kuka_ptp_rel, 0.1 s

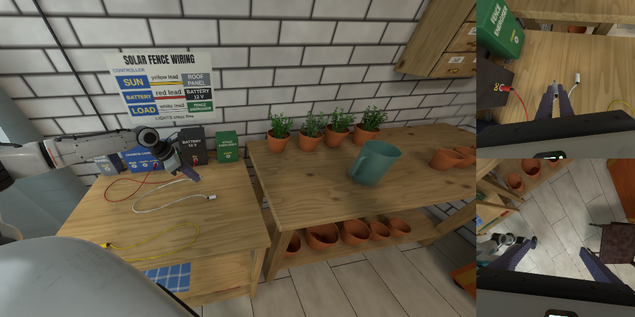R joints 115 -12 81 100 64 99 89, 340 -489 1122, 0 0 -100, 0 -100 0, 128. L joints 28 84 -39 99 95 -54 -26, 476 438 879, 39 -25 -89, -55 -83 -1, 13. Torso joints 370. Base. Head 30 38. Camera 145 43 1353, 69 39 -61, 50 -87 0

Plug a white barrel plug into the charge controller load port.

L: PTP_REL {A1 -1.18, A2 2.14, A3 -0.74, A4 1.47, A5 -1.63, A6 3.10, A7 5.62}
L: GRIP(0.0)
